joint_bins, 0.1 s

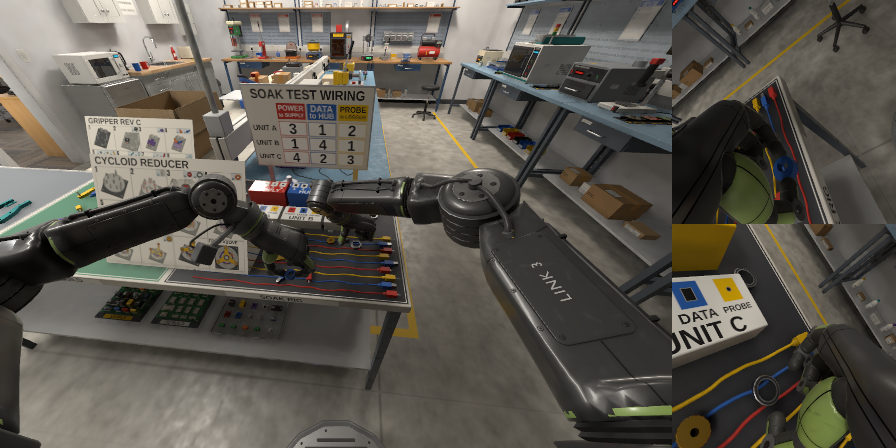R joints 96 -1 -117 62 79 -92 126, 580 -59 912, -1 0 -100, 45 -90 0, 29, tips 16 17 107, 16 77 108, 6 43 74, -10 40 66, -21 39 60. L joints 84 50 -80 113 107 -63 -32, 395 94 993, 1 -1 -100, 3 100 -1, 11, tips 17 -26 107, 18 -59 108, 6 -45 64, -10 -42 57, -22 -41 52. Torso joints 419. Base. Head 0 41. Camera 108 2 1395, 75 0 -66, 0 -100 0

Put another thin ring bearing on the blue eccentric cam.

124 127 127 124 126 130 127 76 128 128 128 128 128 128 128 128 128 128 128 128 128 128 128 128 128 128 128 128 128 128 0 128 128 128 128 128 128 128 128 128 128 128 128 128 128 128 128 128 128 128 128 128
